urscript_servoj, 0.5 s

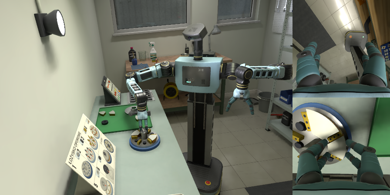R joints 70 62 -80 107 -102 81 19, 467 -265 56, 6 4 -100, -90 -43 -7, 42, tips 19 -40 132, 19 18 131, -19 18 131, -19 -37 132. L joints 139 86 -124 135 -77 98 -41, 330 300 208, 0 0 -100, 0 -100 0, 112, tips 19 66 131, 19 -66 131, -19 -66 131, -19 66 131. Torso joints 727. Base. Camera 1500 289 783, -82 -41 -40, -41 91 -8
servoj([1.2199, 1.0828, -1.3952, 1.8598, -1.7791, 1.4128, 0.3232]) # right
rq_move(160) # right
set_thumb([0.019, -0.040, 0.132]) # right
set_index([0.019, 0.018, 0.131]) # right
set_middle([-0.019, 0.018, 0.131]) # right
set_ring([-0.019, -0.037, 0.132]) # right
servoj([2.4283, 1.4992, -2.1632, 2.3531, -1.3452, 1.7184, -0.7181]) # left
rq_move(0) # left
set_thumb([0.019, 0.066, 0.131]) # left
set_index([0.019, -0.066, 0.131]) # left
set_middle([-0.019, -0.066, 0.131]) # left
set_ring([-0.019, 0.066, 0.131]) # left
set_torso([0.727])
set_base([0.000, 0.000, 0.0000])

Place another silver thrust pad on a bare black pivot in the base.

servoj([1.2193, 1.0793, -1.3958, 1.8560, -1.7808, 1.4127, 0.3225]) # right
rq_move(117) # right
set_thumb([0.019, -0.050, 0.128]) # right
set_index([0.019, 0.027, 0.131]) # right
set_middle([-0.019, 0.026, 0.132]) # right
servoj([2.4273, 1.4983, -2.1639, 2.3509, -1.3457, 1.7174, -0.7198]) # left
